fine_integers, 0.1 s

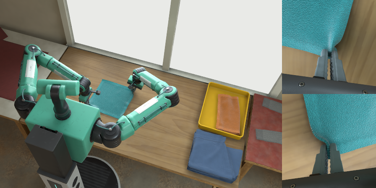R 634 -168 24, 0 21 -98, 5 98 21, 6. L 410 87 32, 0 0 -100, -100 0 0, 6. Base. Camera -609 -608 1780, 56 17 -81, 33 -94 3
63413,-16808,2419,-737,-31185,-3278,552,41021,8654,3195,22199,-22212,-28,603,0,0,0

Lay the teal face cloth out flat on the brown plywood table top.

63349,-17304,2514,-758,-31192,-3302,1841,40578,8669,3124,22196,-22218,-33,1903,1,-17,0
